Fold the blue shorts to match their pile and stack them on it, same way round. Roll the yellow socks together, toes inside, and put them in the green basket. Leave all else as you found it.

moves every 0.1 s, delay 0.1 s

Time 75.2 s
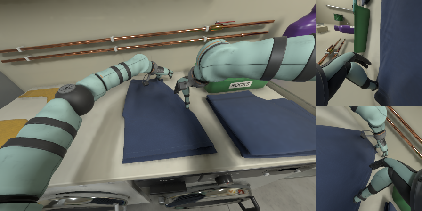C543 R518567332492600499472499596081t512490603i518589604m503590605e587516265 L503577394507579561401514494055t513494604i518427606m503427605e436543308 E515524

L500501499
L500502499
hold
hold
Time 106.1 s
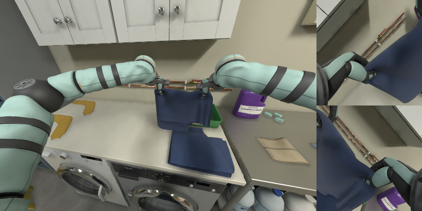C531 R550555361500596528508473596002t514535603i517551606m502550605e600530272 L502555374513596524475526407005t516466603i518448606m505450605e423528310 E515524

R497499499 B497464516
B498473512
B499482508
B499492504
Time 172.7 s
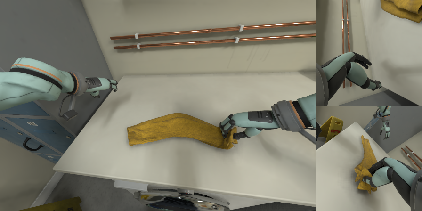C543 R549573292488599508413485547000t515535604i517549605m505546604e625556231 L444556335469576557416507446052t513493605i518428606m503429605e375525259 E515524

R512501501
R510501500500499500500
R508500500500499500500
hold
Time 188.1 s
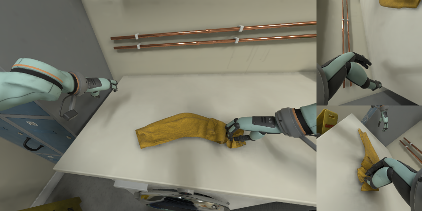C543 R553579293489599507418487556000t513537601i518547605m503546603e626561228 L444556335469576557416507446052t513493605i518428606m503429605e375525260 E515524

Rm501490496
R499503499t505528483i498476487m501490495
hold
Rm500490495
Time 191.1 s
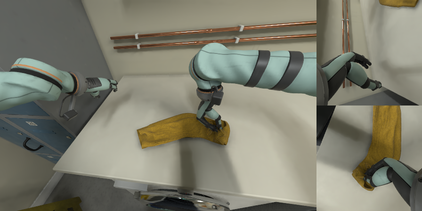C543 R542573300568561459447579531000t515538602i518547606m507545605e585527270 L444556335469576557416507446052t513493605i518428606m503429605e375525259 E515524

hold
hold
hold
hold
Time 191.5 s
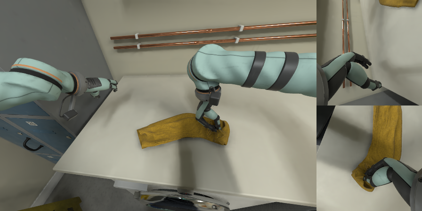C543 R542573300568562460447579531000t515539602i518547606m507545605e585527270 L444556335469576557416507446052t513493605i518428606m503429605e375525259 E515524

hold
hold
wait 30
R498501501
R495502502
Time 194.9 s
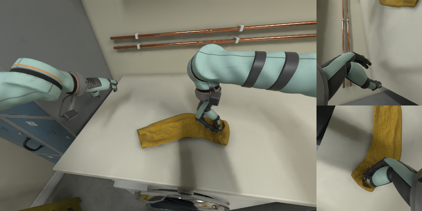C543 R542573300568562460447579531000t515539602i518547606m507545605e585527270 L444556335469576557416507446052t513493605i518428606m503429605e375525259 E515524

R494503503
R494502503t503528482
Rt501521488i498479489m497491495
Rt499505498i499491496m497497498
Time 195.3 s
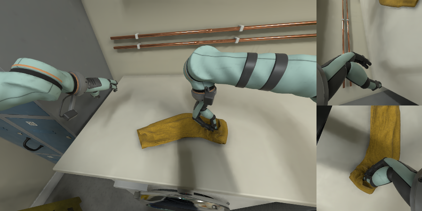C543 R539574301568562459447579531000t515539602i518547606m506545605e582527271 L444556335469576557416507446052t513493605i518428606m503429605e375525259 E515524

Rt498493502i499500499m498502500
Rt498491503i500501499m499504501
Rt498490503
Rt499491501i500502499m499505500
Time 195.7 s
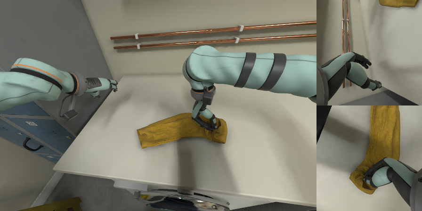C543 R539574301568562460447579531003t513532604i518548605m504547605e582527271 L444556335469576557416507446052t513493605i518428606m503429605e375525259 E515524

R501499498t500496500i500503500m499505500
hold
R501498499t500498500i500504500m500506500
R501498499m500506500
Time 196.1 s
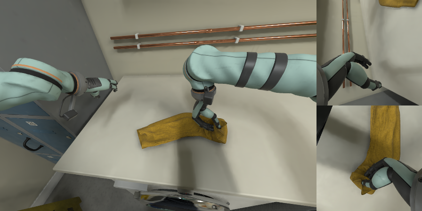C543 R540573301568562460447579531011t512528604i518551605m503552605e583527271 L444556335469576557416507446052t513493605i518428606m503429605e375525259 E515524

R501498499t500496500i500504500m500507500
R500498499
R497497501501501502500t500497500i500503500m500504500
R494496503502501503500t500497500i500503500m500504500
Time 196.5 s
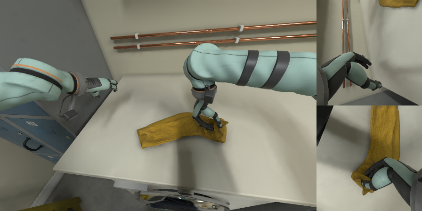C543 R539573301567562460447578532019t512524604i518554605m503558605e582526271 L444556335469576557416507446052t513493605i518428606m503429605e375525259 E515524

R492496503503500503500m500502500e498504502
R492495503503500504500t500497500i500503500e499505502
R495492503504500507500m500499500
R497490501505500509500t500496500i500503500m500500501
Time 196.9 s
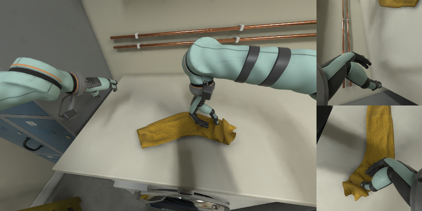C543 R536570303563568462442573535025t512522604i518557605m503560605e583527271 L444556335469576557416507446052t513493605i518428606m503429605e375525259 E515524

R498489500506500510500
R499487500507500511500t501497500i500503500m500502500
R500488500507500511500t501497500i500503500
R500491499506500510500m500502499
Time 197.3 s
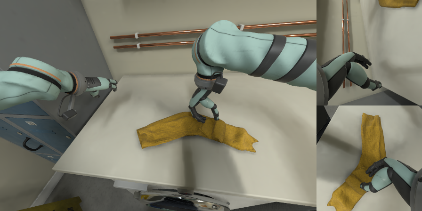C543 R534565304551581470431559542030t512518604i518560605m503561605e589529269 L444556335469576557416507446052t513493605i518428606m503429605e375525259 E515524

R501493498506500511500t500497500i500502500m500502500
R502496498506500512500t500497500i500502500m500503500
R503498498507500511500i500502500
R504499497507500511500t500497500i500503500m500503500
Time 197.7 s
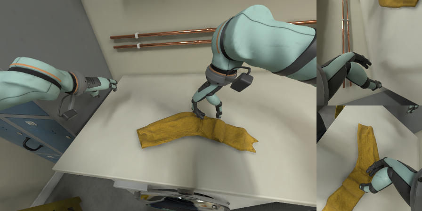C543 R534563304534592480422540548036t513515604i518563605m503564605e597534265 L444556335469576557416507446052t513493605i518428606m503429605e375525259 E515524

R505499496507500512500t500498500
R505499496507500512500t500498500i500503500m500502500
R506500495507500512500e517521488
R507500495507500512500t500498500i500502500m501502500e517523486
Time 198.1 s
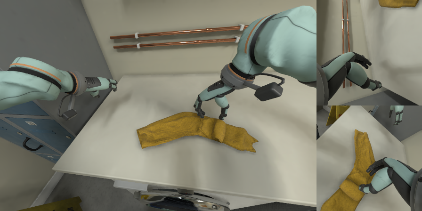C543 R536562303519598489417522550040t513513604i518566605m503566605e605542260 L444556335469576557416507446052t513493605i518428606m503429605e375525259 E515524

R508500495506500512500t500498500e517522485
R508500494506500512500t500497500i500502500m500502500
R509500494507500512500m500502500
R510500493507500512500t500497500i500502500m500502500
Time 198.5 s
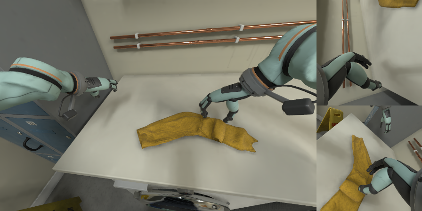C543 R539562301498600501415498552045t512510604i518568605m503568605e613551252 L444556335469576557416507446052t513493605i518428606m503429605e375525259 E515524

R510500492507500512500i500502500m500502500
R510500492507500511500i500502500m500502500
R509501494505500509500
R507501495504500508500
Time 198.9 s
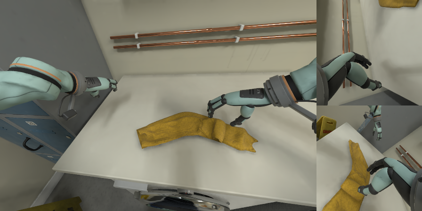C543 R543562299483598511416480551049t512509604i518570605m504570605e619560242 L444556335469576557416507446052t513493605i518428606m503429605e375525259 E515524

R504501497
hold
hold
R500500499
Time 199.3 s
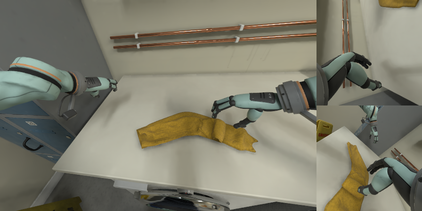C543 R544562298478597513417474550049t512509604i518570605m504570605e620562240 L444556335469576557416507446052t513493605i518428606m503429605e375525259 E515524

hold
R499500500t500498500i500501500m500501500
R496500502499500498500
R494501504497500495500t500496500i500503500m500503500
R492501506496499493500
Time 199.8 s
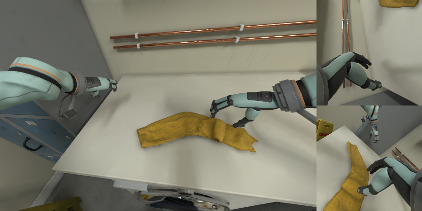C543 R543562300481598511417479551052t512507604i518571605m504572605e619560243 L444556335469576557416507446052t513493605i518428606m503429605e375525259 E515524

R491501506496499492500t500496500i500505500m500505500
R491502506495500492500
R492503506495500492500t500496500i500504500m500504500
R493504505496500492500t500496500i500503500m500503500
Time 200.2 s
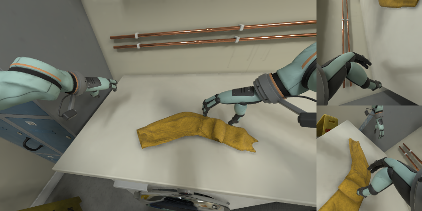C543 R539563303494600503414493551061t512503604i518576605m503576605e614554251 L444556335469576557416507446052t513493605i518428606m503429605e375525259 E515524

R494504504496500492500t500495500i500504500m500504500
R495505503496500492500i500504500m500504500
R496506502496500492500t500496500i500504500m500504500
R497506501495500492500t500497500i500504500m500504500
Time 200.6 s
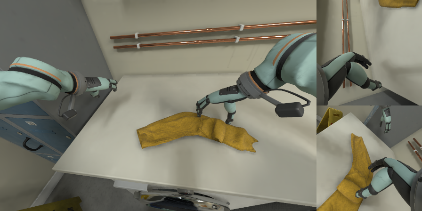C543 R537566304506600496414507551070t512498604i518581605m503581605e609549256 L444556335469576557416507446052t513493605i518428606m503429605e375525259 E515524

R499509500496500494500t501496500i500504500m500504500
R500513499499500497500
R501516498t500497500i499502500m500503500
R502516498
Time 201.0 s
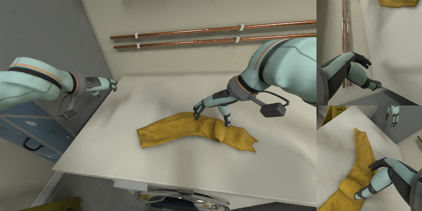C543 R537571304512599493415514551078t513494604i518585605m503585605e608550257 L444556335469576557416507446052t513493605i518428606m503429605e375525259 E515524

R503512498m500501500
R505507496
R508503494
R511502493
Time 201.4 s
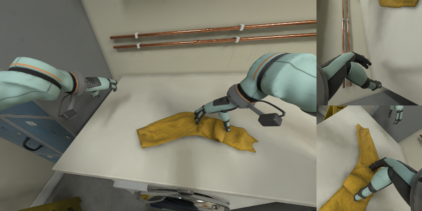C543 R540575303512599493415514551080t512493604i517586605m503586605e610552255 L444556335469576557416507446052t513493605i518428606m503429605e375525259 E515524

R511501492
R511500492
R512500492
R512500492e507503490
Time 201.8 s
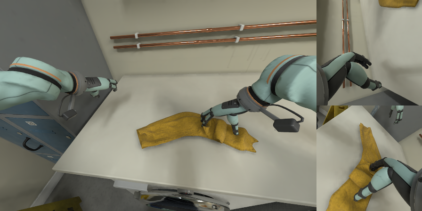C543 R546575299512599493415514551080t512493604i517586605m503586605e614552250 L444556335469576557416507446052t513493605i518428606m503429605e375525259 E515524

R512500492
R512500492
R512500492
R512500492
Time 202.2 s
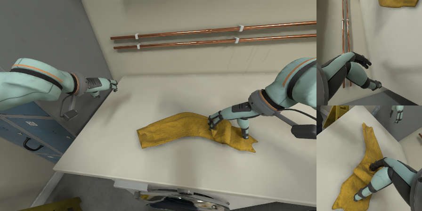C543 R550575297512599493415514551080t512493604i517586605m503586605e618553245 L444556335469576557416507446052t513493605i518428606m503429605e375525259 E515524

R512500492
R511500492
R510500493
R510500493
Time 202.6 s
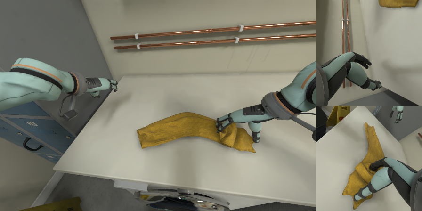C543 R555575294512599493415514551080t512493604i517586605m503586605e621553240 L444556335469576557416507446052t513493605i518428606m503429605e375525259 E515524

R510499494500500501500t500501500i500499500m500499500
R508497494501500502500
R508494494502500503500t500503501i500497501
R507491495502500504500t500501500i500499500m500499500
